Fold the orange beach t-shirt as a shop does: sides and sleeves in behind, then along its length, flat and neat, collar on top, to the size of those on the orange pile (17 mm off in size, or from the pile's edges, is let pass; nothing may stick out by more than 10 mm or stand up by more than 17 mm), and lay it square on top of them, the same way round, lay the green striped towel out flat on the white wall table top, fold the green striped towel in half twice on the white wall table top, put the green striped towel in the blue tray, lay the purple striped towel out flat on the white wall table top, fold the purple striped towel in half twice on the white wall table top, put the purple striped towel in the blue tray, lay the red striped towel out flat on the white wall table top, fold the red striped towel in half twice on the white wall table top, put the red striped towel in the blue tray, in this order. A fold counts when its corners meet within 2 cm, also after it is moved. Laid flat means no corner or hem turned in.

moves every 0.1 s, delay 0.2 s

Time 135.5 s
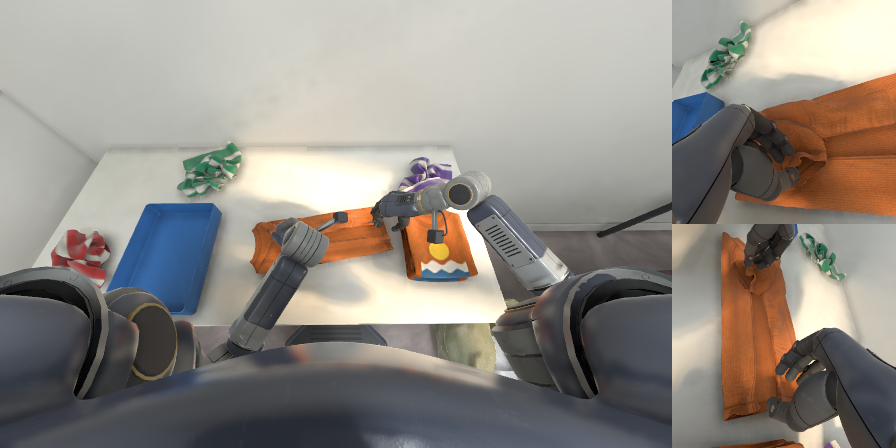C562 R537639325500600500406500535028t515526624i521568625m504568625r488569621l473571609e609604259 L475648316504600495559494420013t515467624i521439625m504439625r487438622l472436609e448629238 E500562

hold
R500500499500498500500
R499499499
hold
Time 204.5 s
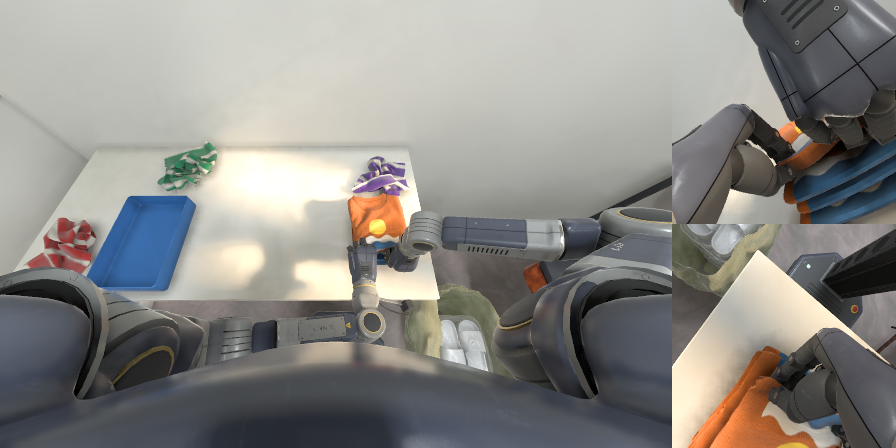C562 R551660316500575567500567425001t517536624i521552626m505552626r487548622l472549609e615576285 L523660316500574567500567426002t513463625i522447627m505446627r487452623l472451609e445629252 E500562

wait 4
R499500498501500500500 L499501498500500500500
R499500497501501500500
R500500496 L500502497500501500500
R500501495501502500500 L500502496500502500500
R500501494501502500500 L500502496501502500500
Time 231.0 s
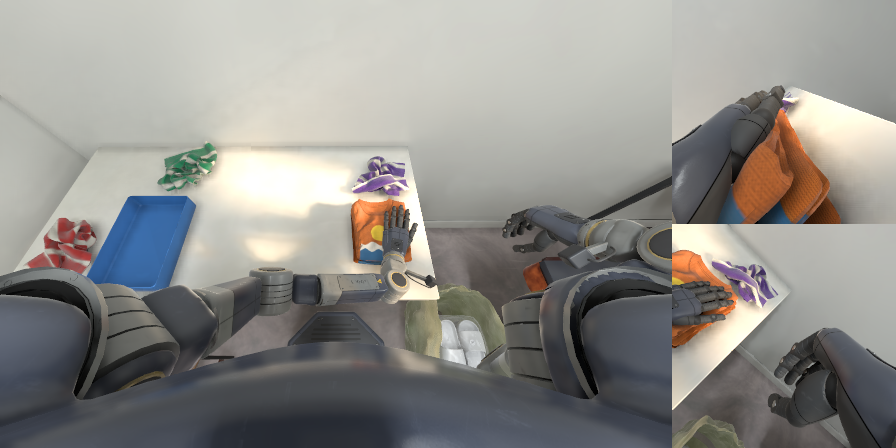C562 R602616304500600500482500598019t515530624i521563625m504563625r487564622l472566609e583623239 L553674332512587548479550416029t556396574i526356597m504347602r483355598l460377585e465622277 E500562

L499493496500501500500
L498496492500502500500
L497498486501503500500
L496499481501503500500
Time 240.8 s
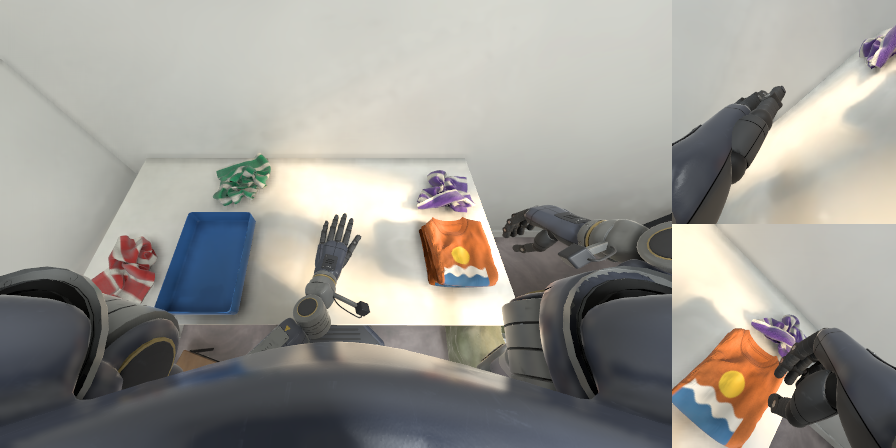C562 R602616304500600500482500598019t515530624i521563625m504563625r487564622l472566609e583623239 L505656312512587548479550416030t556396575i526356597m504347602r483355597l460377585e437618210 E500562

hold
Lt501501500i500501501
Lt516514508i499508508m500504505r500501501
Lt523541526i497517517m500517515r501509508l502502503
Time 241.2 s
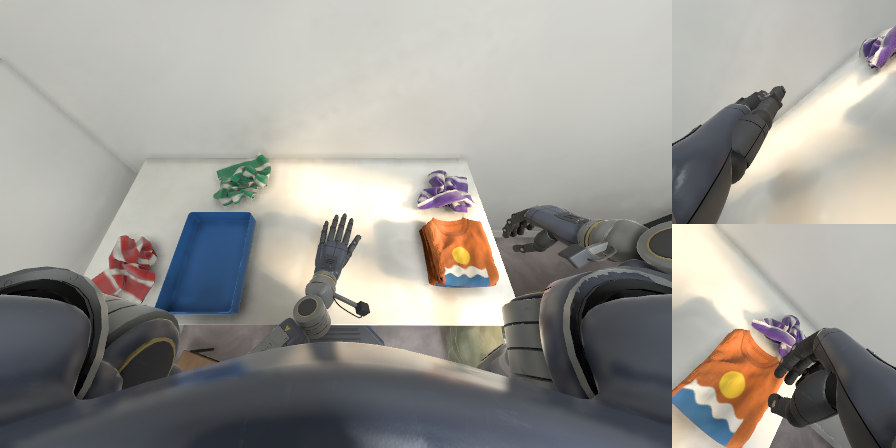C562 R602616304500600500482500598019t515530624i521563625m504563625r487564622l472566609e583623239 L505656312512587548479550416029t556396575i526356597m504347602r483355597l460377585e437618210 E500562

Lt505570542i496525520m499529518r503521517l505508509
Lt465587541i496525516m499532515r504527518l509514514
Lt445574523i498521511m500525509r503520512l509515512
Li499510504m500517504r502516507l506509507
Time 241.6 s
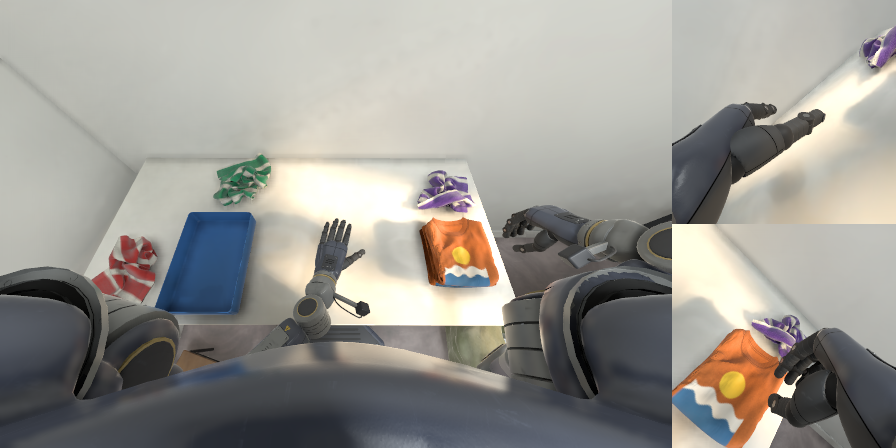C562 R602616304500600500482500598019t515530624i521563625m504563625r487564622l472566609e583623239 L505656312512587548479550416060t573451610i523379617m504371619r485371611l464382592e437618210 E500562

Lt477522497r501510504l503505503
Lt492509498l501502502
L497498501t493493500i500505500m500508500r500509501l501506504
L492494504498498500500t495484501i500509500m500513500r500513500l501509505
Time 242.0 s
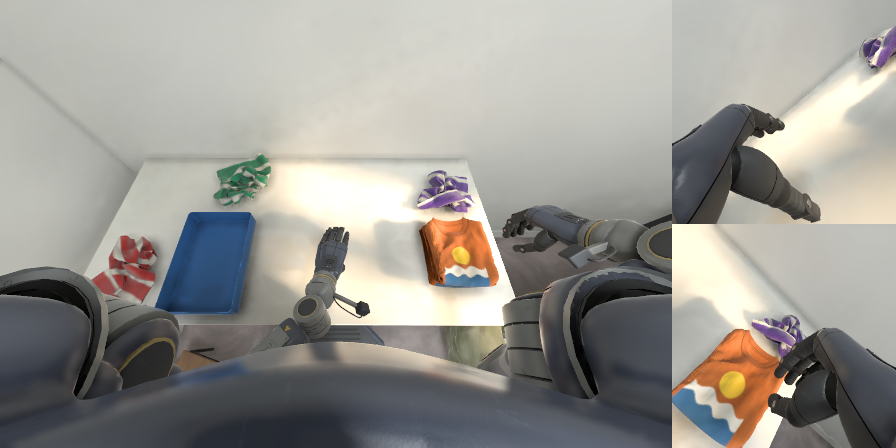C562 R602616304500600500482500598019t515530624i521563625m504563625r487564622l472566609e583623239 L505656312512587548479550416096t521510624i521398625m504393625r487391621l471395602e437618210 E500562

L485490508497497501500t497486501i500507499m500513500r500512500
L477485513496496501500i500505498m500512500r500512500l501509504
L471481516494494501500i500501499m500505500r500505500l501504502
L467479518494494501500t500498498i500505500m500504500r500505500l500504502
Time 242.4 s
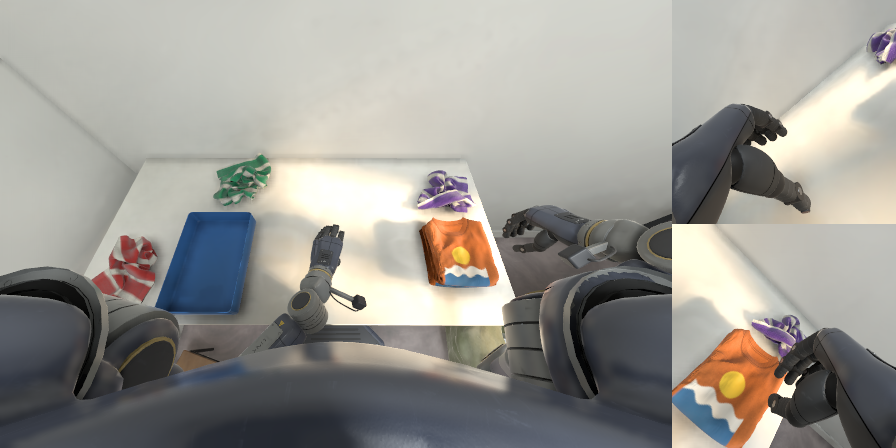C562 R602616304500600500482500598019t515530624i521563625m504563625r487564622l472566609e583623239 L500653315510588546481547414073t515496627i521408626m504407625r487406622l472404607e437618210 E500562

L465479520494494501500t500498500i500506500m500503500l500503501
L464481520493494501500t500501500i500501500m500502500l500501501
L464483520493494501500t500492500i500503500m500502500l500501500
L463486520494494501500t501479498i500510500m500505500
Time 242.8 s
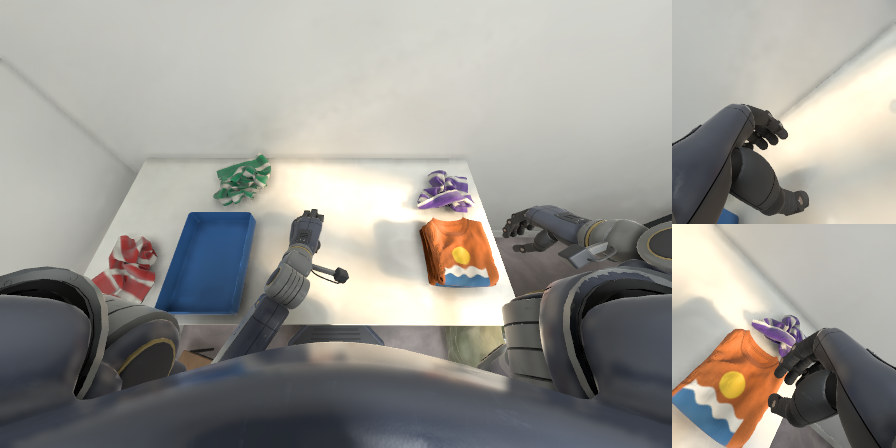C562 R602616304500600500482500598019t515530624i521563625m504563625r487564622l472566609e583623239 L486644323505592538489538408066t515494625i521414625m504413625r488412622l472410609e438620213 E500562

L463489521494494501500t500501500i500501500m500500501
L462492521494494501500t500508500i500496500m500498500l499496499
L462496521495495500500l499497499
L461498521495495500500l499497499
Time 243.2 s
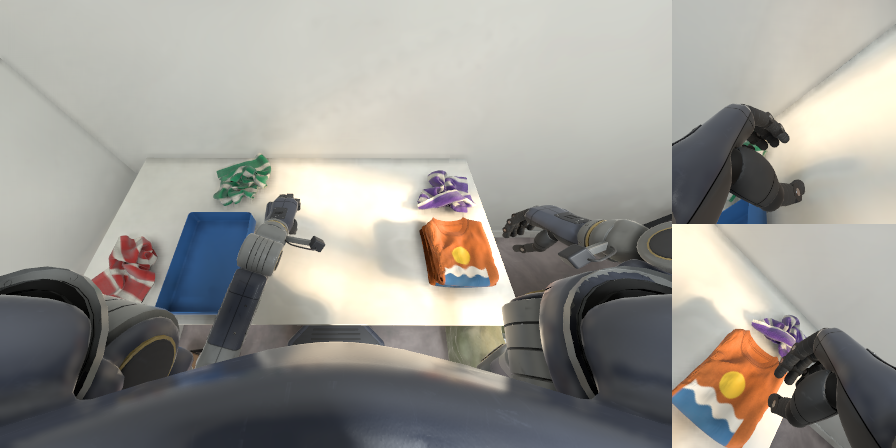C562 R602616304500600500482500598019t515530624i521563625m504563625r487564622l472566609e583623239 L470639332501596529497529404055t515487625i521417626m504415626r488412622l473414610e442625222 E500562

L460499521496495500500l500499500
L460500521496495500500
L459501520496495500500
L459501520496495500500
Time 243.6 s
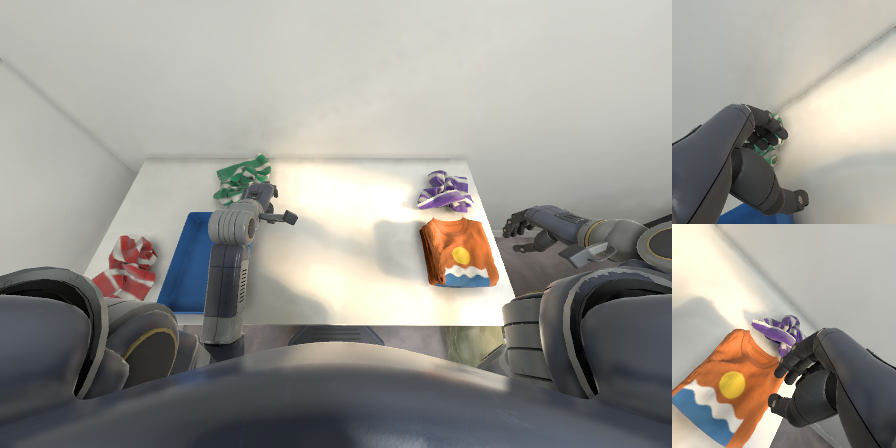C562 R602616304500600500482500598019t515530624i521563625m504563625r487564622l472566609e583623239 L453638341499598521504521402065t515493625i521413625m504413625r487412622l472410609e447628234 E500562

L459501521497495500500
L460502522497495500500
L461502522496496500500
L463502522496496500500
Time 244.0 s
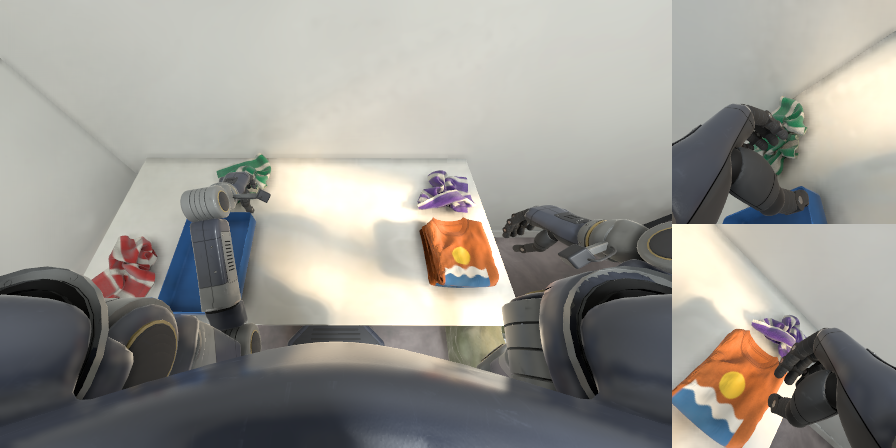C562 R602616304500600500482500598019t515530624i521563625m504563625r487564622l472566609e583623239 L435639351498599515511515402065t515493625i521413625m504413625r487412622l472411609e449630249 E500562

L464504522496496500500
L467508523496497499500
L470512523495497499500
L473517522495498500500
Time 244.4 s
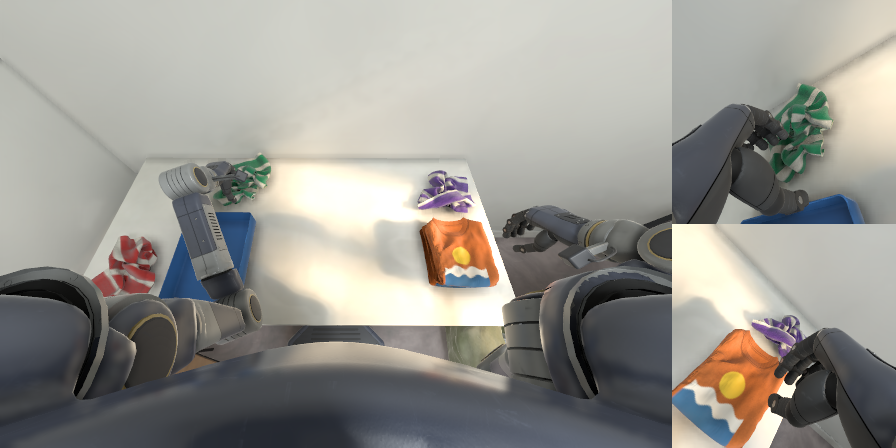C562 R602616304500600500482500598019t515530624i521563625m504563625r487564622l472566609e583623238 L419641361499600508517508402065t515493625i521413625m504413625r487412622l472411609e447628265 E500562

L478519520496498500500
L485515515
L491510509499499500500
L495504503
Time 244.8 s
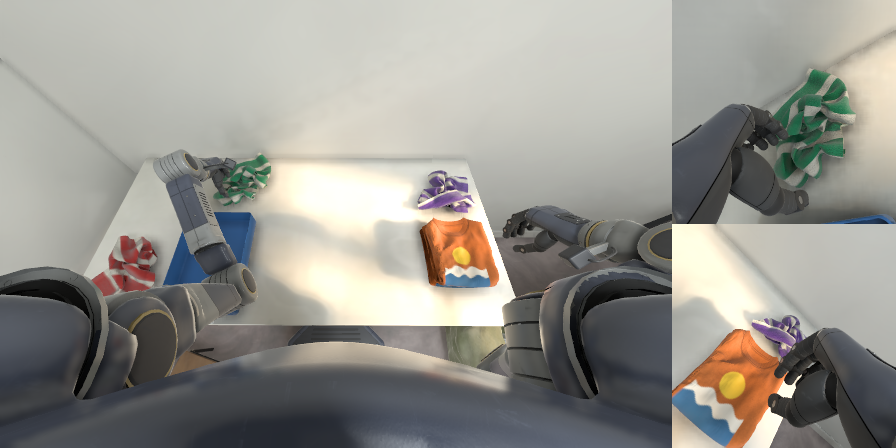C562 R602615303500600500482500598019t515530624i521563625m504563625r487564622l472566609e583623238 L408649370500600501520501402065t515493625i521413625m504413625r487412622l472411609e444623277 E500562

hold
L500499499
hold
L500502500
L499507502
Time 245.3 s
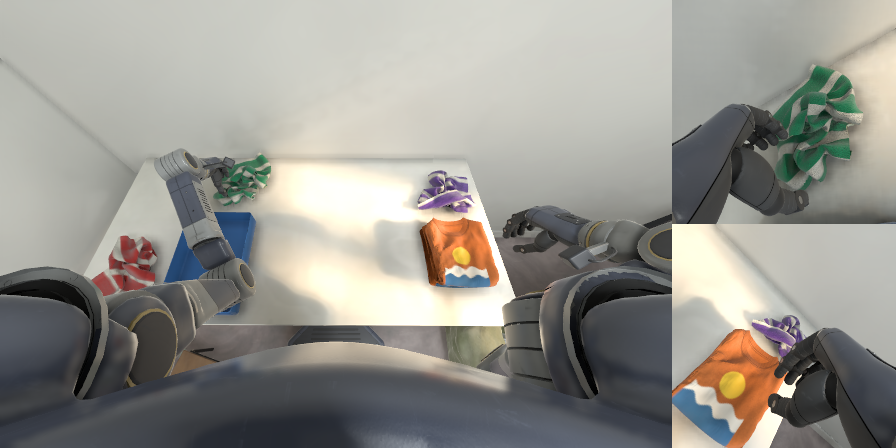C562 R602615303500600500482500598019t515530624i521563625m504563625r487564622l472566609e583623238 L407651372500600500520500402065t515493625i521413625m504413625r487412622l472411609e442622280 E500562

L497513504
L496519505
L496524506
L497529505
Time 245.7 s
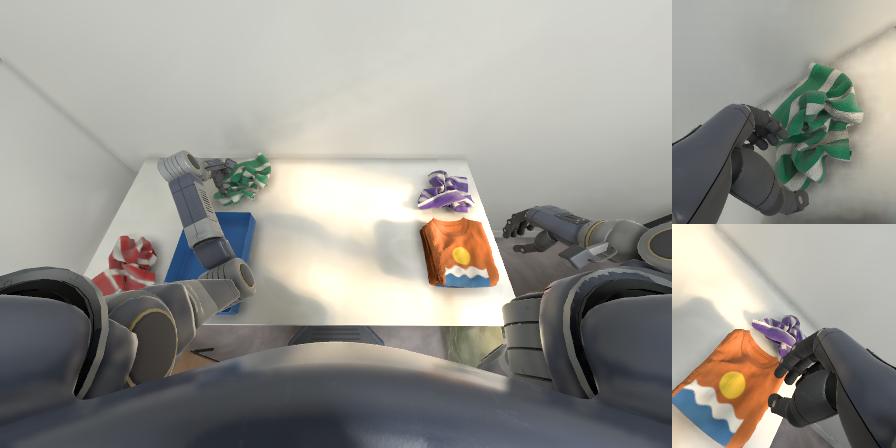C562 R602616304500600500482500598019t515530624i521563625m504563625r487564622l472566609e583623238 L406654373500600500520500402065t515493625i521413625m504413625r487412622l472411609e442622280 E500562

L498530504
L499529502
L499524501
L499519499
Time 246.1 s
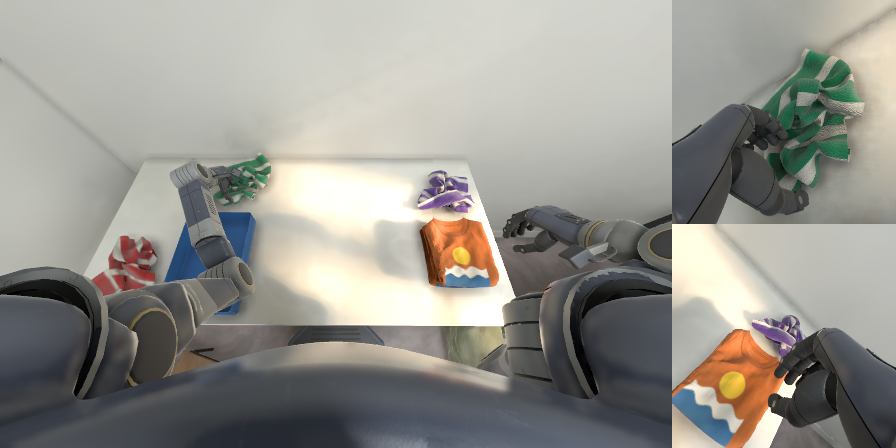C562 R602615303500600500482500598019t515530624i521563625m504563625r487564622l472566609e583623238 L405666376500600500520500402065t515493625i521413625m504413625r487412622l472411609e442622280 E500562

L499512499
L500505499
hold
hold
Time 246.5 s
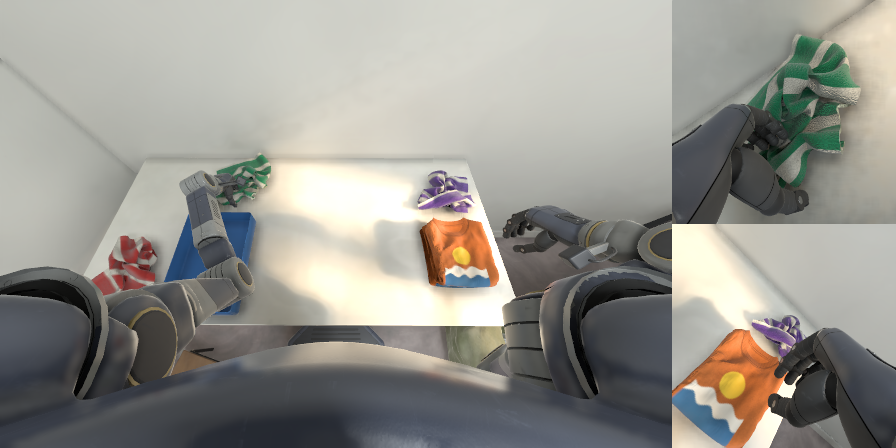C562 R602615303500600500482500598019t515530624i521563625m504563625r487564622l472566609e583623238 L405675376500600500520500402065t515493625i521413625m504413625r488412622l472411609e441622280 E500562

L500500499
Lt500496500i500505500m500505500r500505500l500503500
Ll500503500
Lt500496500i500505500m500505500r500505500l500501499
Lt500496500i500505500m500505500r500505500l499498499
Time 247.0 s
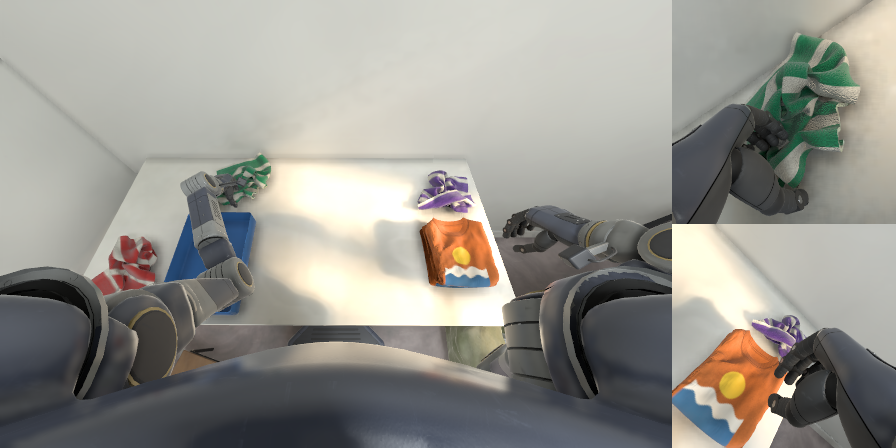C562 R602616304500600500482500598019t515530624i521563625m504563625r487564622l472566609e583623238 L405675376500600500520500402061t515492625i521416625m504416625r487415622l473415610e441622280 E500562

Lt500496500i500505500m500505500r500505500l499497498
Lt500496500i500505500m500505500r500505500l499497498
Lt500496500i500505500m500505500r500505500l499492498
Lt500496500i500505500m500505500r500505500
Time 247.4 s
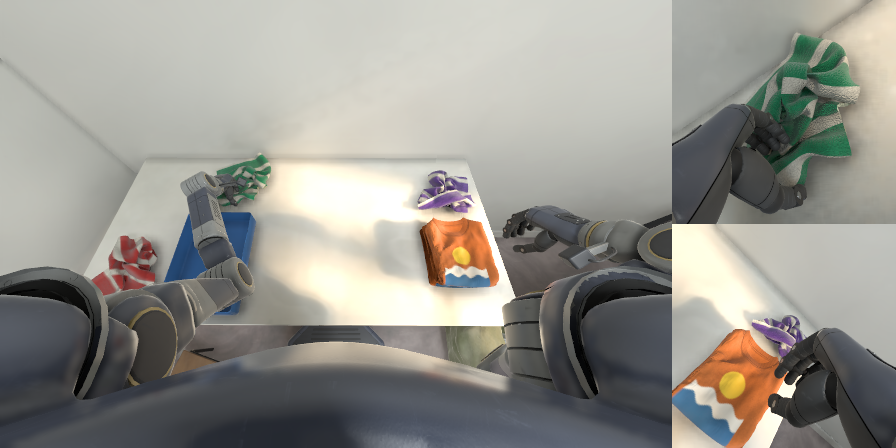C562 R602615303500600500482500598019t515530624i521563625m504563625r487564622l472566609e583623238 L405675376500600500520500402050t515487625i521422625m504422625r488421622l473418611e441622280 E500562

Lt500496500i500505500m500505500r500505500
Lt499495500i500505500m500505500r500505500
Li500506500m500505500r500505500
Lt500495500i500506500m500505500r500505500
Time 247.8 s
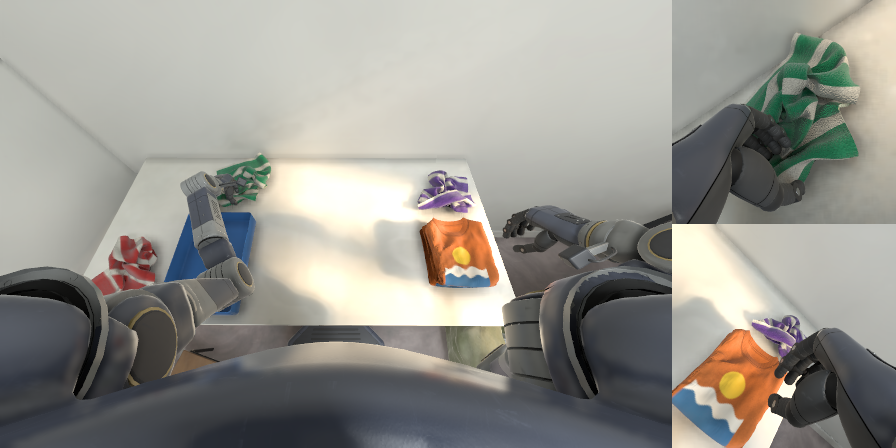C562 R602615303500600500482500598019t515530624i521563625m504563625r487564622l472566609e583623238 L405675376500600500520500402039t515482625i521427626m504428625r488427622l472410609e441622280 E500562

Lt500495500i500506500m500505500r500505500
Lt500495500i500506500m500505500r500505500
Lt500495500i500507500m500505500r500505500
Lt500494500i500507500m500505500r500505500
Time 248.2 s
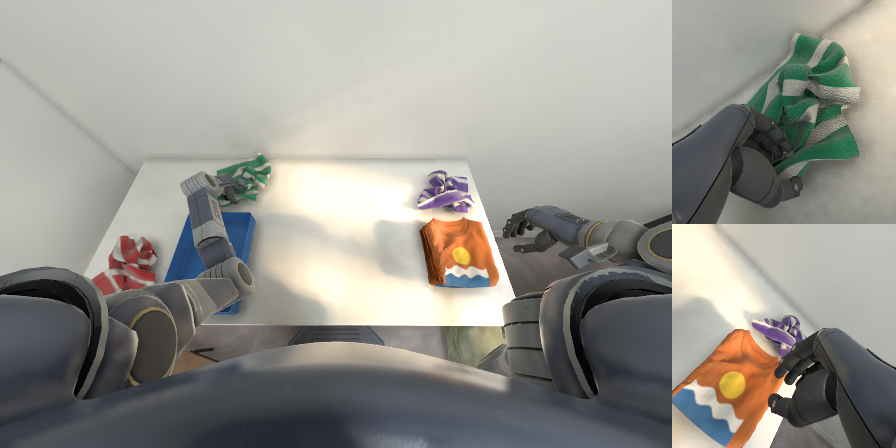C562 R602615303500600500482500598019t515530624i521563625m504563625r487564622l472566609e583623238 L405675376500600500520500402028t515477625i521434626m504434625r488433622l472410609e441622280 E500562

Lt500494499i500508499m500506499r500506500
Lt500493499i500509499m500506499r500506500
Lt500493499i500508499m500505500r500506499
Lt500499499i500508499m500505500r500507499
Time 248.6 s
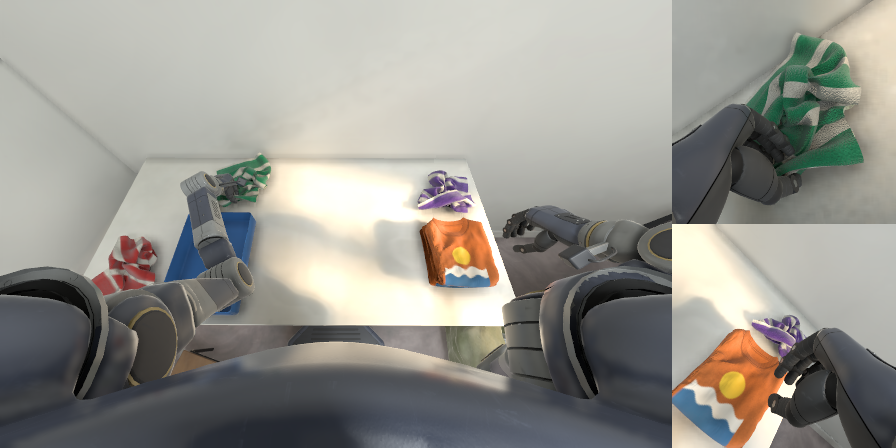C562 R602616303500600500482500598019t515530624i521563625m504563625r487564622l472566609e583623238 L405675376500600500520500402019t515474625i521440626m504440625r487439622l472410609e441622280 E500562

Li500504499m500506500r500507499
Lm500506499r500507499
Lt500497500m500506500r500507499
Lm500506499r500507499
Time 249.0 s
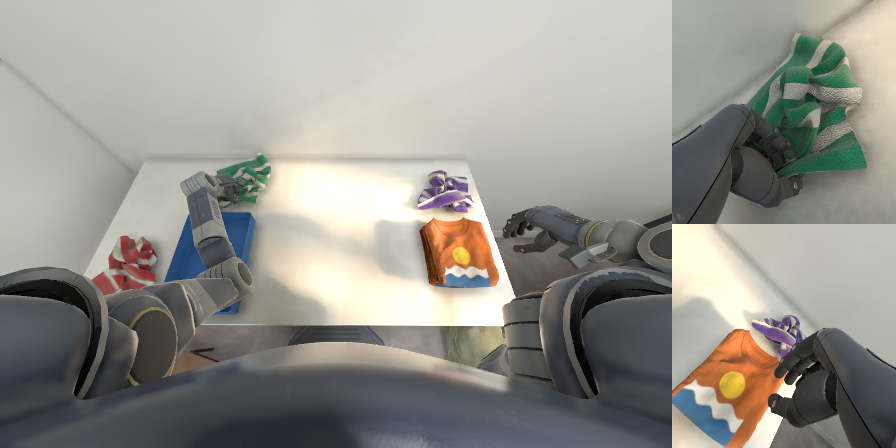C562 R602616303500600500482500598019t515530624i521563625m504563625r487564622l472566609e583623238 L405675376500600500520500402017t515477625i521444626m504445626r487445622l472410609e441622280 E500562

Lt500497499m500507499r501506499
Lt501483496i499509497m501505497
Lt502469490i499516493m501508495l501501500
Lt504458483i498522490m501510493
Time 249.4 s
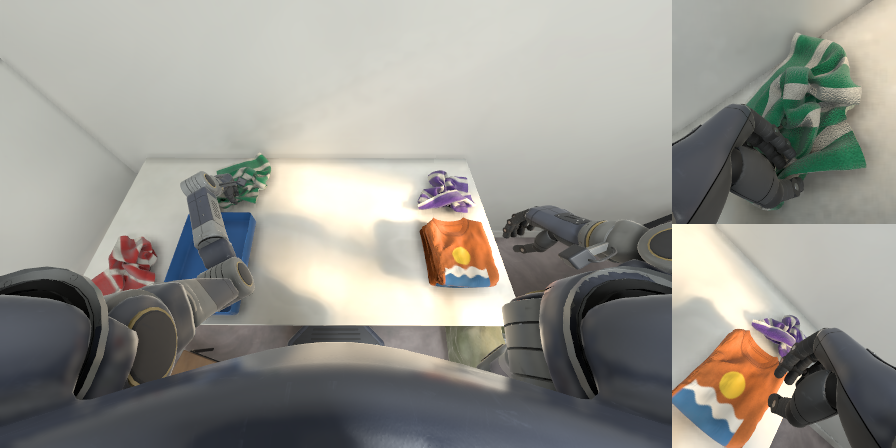C562 R602616304500600500482500598019t515530624i521563625m504563625r487564622l472566609e583623238 L405675376500600500520500402017t515479625i521445626m503449627r487450622l472410609e441622280 E500562

Lr501507497l501502501
Lm502511494l500502501
Lt504461483i497521490m503512494
Ll500501500
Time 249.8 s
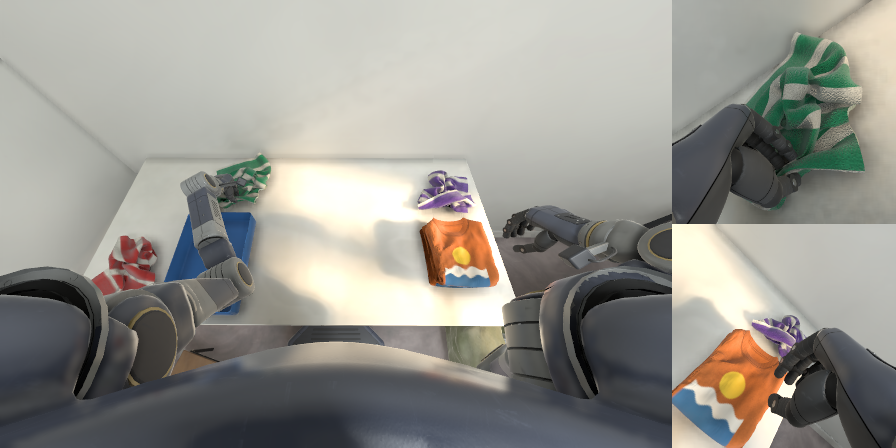C562 R602615303500600500482500598019t515530624i521563625m504563625r487564622l472566609e583623238 L405675376500600500520500402009t515473624i522448625m502450625r487450623l472411609e441622280 E500562

Lm500513494r502507497l501499500
Lt504460483i498522490
hold
Lr501506497
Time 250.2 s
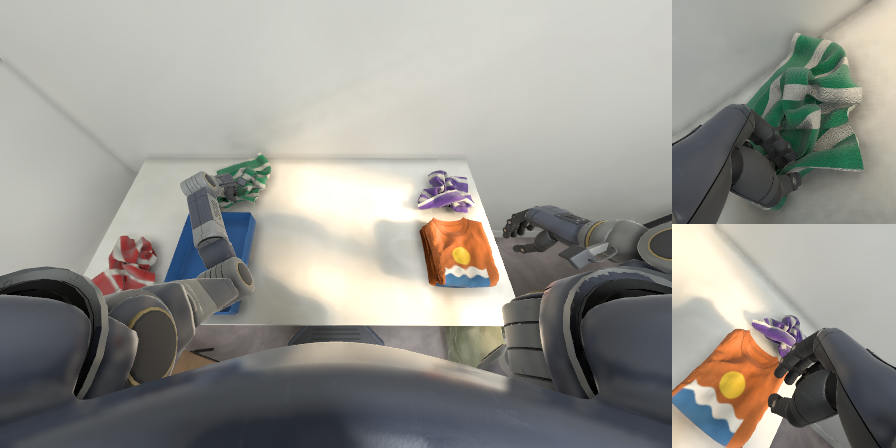C562 R602616304500600500482500598019t515530624i521563625m504563625r487564622l472566609e583623238 L405675376500600500520500402009t516473624i521449626m507450626r487451623l472413610e441622280 E500562

Lt504459482i498522489m498513493
hold
L501498499i498523489
L503493500t505458482
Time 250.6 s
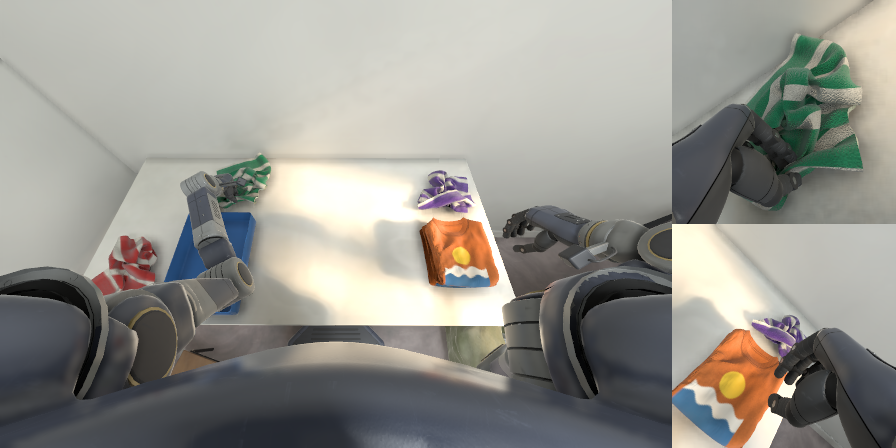C562 R602616304500600500482500598019t515530624i521563625m504563625r487564622l472566609e583623238 L405675376500600500520500402008t515473624i521449626m504451626r487452622l472413610e441622280 E500562

L505487501
L509480502
L512474503t505457481i497523488
L515472503
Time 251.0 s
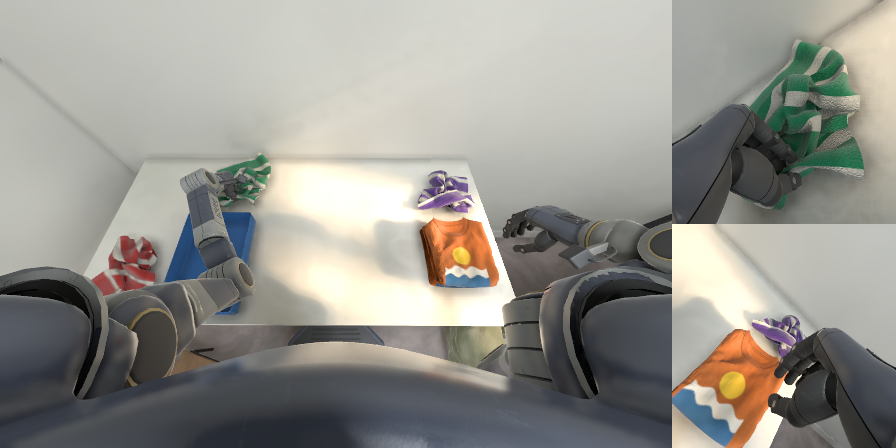C562 R602615303500600500482500598019t515530624i521563625m504563625r487564622l472566609e583623238 L406671376500600500520500402008t515473625i521450626m502451626r487452622l472413610e442622280 E500562

L517471502
L520472501
L521472500
L522471499
